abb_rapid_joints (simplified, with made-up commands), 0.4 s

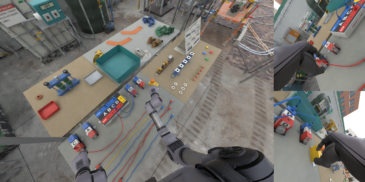R joints -2 -4 86 -39 -35 19, 519 -313 111, 25 -37 -90, 96 -5 29, 12, tips 15 27 124, 22 66 126, 5 43 74, -11 40 66, -27 38 60. L joints -45 -4 132 -25 -46 12, 244 322 163, 8 26 -96, -98 -16 -12, 13, tips 15 -27 124, 22 -66 125, 5 -44 74, -11 -40 66, -27 -38 60. Torso joints 606. Base. Head -24 64. Camera 217 -25 899, 41 -18 -90, -40 -92 0
T_ROB_R: MoveAbsJ [-1.6,-3.6,86.2,-39.0,-34.9,19.4], v10, fine, tool0;
T_ROB_R: g_MoveTo 12.5;
T_ROB_R: Set_thumb [14.9,27.0,124.4];
T_ROB_R: Set_index [22.1,65.8,125.8];
T_ROB_R: Set_middle [5.0,43.3,74.2];
T_ROB_R: Set_ring [-11.3,40.0,65.9];
T_ROB_R: Set_little [-27.1,38.0,59.7];
T_ROB_L: MoveAbsJ [-44.9,-4.2,132.1,-24.9,-45.7,11.9], v10, fine, tool0;
T_ROB_L: g_MoveTo 12.8;
T_ROB_L: Set_thumb [14.8,-26.9,124.1];
T_ROB_L: Set_index [22.1,-65.6,125.4];
T_ROB_L: Set_middle [5.0,-43.7,74.2];
T_ROB_L: Set_ring [-11.3,-39.9,65.8];
T_ROB_L: Set_little [-27.0,-37.6,59.6];
Set_torso [606.3];
Set_base [0.0,0.0,0.0];
Set_head [-23.8,63.5];

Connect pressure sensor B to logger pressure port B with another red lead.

T_ROB_R: MoveAbsJ [-8.3,1.5,80.7,-62.8,-24.8,34.6], v300, fine, tool0;
T_ROB_R: g_MoveTo 12.4;
T_ROB_R: Set_thumb [15.3,26.6,124.3];
T_ROB_R: Set_index [22.3,65.7,125.8];
T_ROB_R: Set_middle [5.0,43.5,73.6];
T_ROB_R: Set_ring [-11.6,39.9,65.4];
T_ROB_R: Set_little [-26.7,38.0,59.0];
T_ROB_L: MoveAbsJ [-54.9,-2.6,118.3,-65.4,-30.2,47.4], v500, fine, tool0;
T_ROB_L: g_MoveTo 12.6;
T_ROB_L: Set_thumb [14.1,-27.5,124.1];
T_ROB_L: Set_index [21.5,-66.1,125.6];
T_ROB_L: Set_middle [5.0,-43.8,73.8];
T_ROB_L: Set_ring [-11.5,-40.2,65.8];
T_ROB_L: Set_little [-27.3,-37.6,59.7];
